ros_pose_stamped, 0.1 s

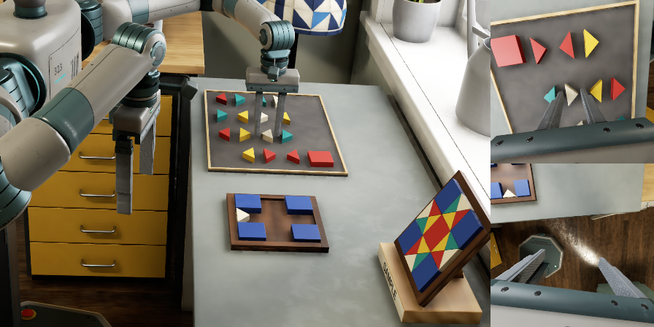R 381 -351 227, 0 0 -100, 0 -100 0, 128. L 538 337 30, 0 0 -100, -97 -24 0, 41. Camera 706 -1547 967, -10 87 -48, 98 16 8
right_pose: {position: {x: 0.3806, y: -0.3512, z: 0.2275}, orientation: {x: 1.000, y: -0.001, z: -0.001, w: 0.000}}
right_gripper: {position: 0.1280}
left_pose: {position: {x: 0.5382, y: 0.3367, z: 0.0296}, orientation: {x: -0.788, y: 0.616, z: 0.000, w: 0.000}}
left_gripper: {position: 0.0406}

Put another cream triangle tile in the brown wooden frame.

right_pose: {position: {x: 0.3804, y: -0.3513, z: 0.2275}, orientation: {x: 1.000, y: -0.001, z: -0.001, w: 0.000}}
left_pose: {position: {x: 0.5378, y: 0.3368, z: 0.0276}, orientation: {x: -0.788, y: 0.616, z: 0.000, w: 0.000}}
